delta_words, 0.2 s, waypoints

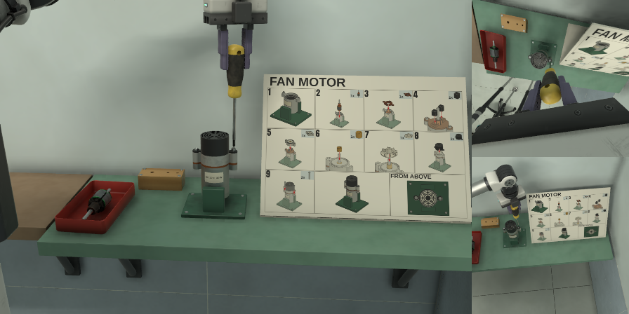R -1 165 982, 0 100 0, 94 0 33, 32. Camera 472, 0 34 94, 100 0 0

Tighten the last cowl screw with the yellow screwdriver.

R right 1 away 1 ccw 30 close 9
